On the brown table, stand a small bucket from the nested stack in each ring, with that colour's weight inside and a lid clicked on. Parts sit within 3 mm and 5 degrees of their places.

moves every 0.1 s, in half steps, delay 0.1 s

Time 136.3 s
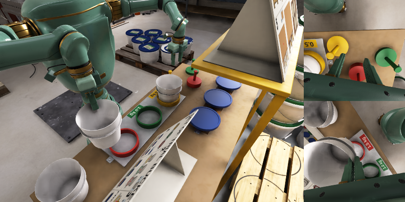C542 R452599353506599489450512585003e385541332 L533624468500600500579500562046e516556537

R561532582500474497500
R561534582499474499500
R561532582501476499500
R561532582501476499500
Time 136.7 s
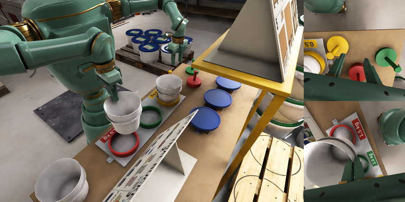C542 R465607371507599490434512574003e404544337 L533624468500600500579500562046e516556537

R559532581500476497500
R557528575500478497500
R544520558501484499500
R528514537501488499500
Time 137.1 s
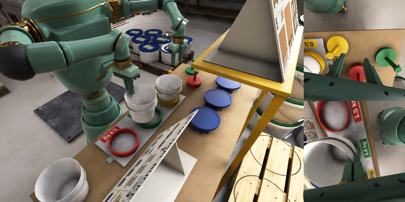C542 R478613387509599492423512563003e420549346 L534624468500600500579500562046e516556537

R512508516
hold
R500498500
hold
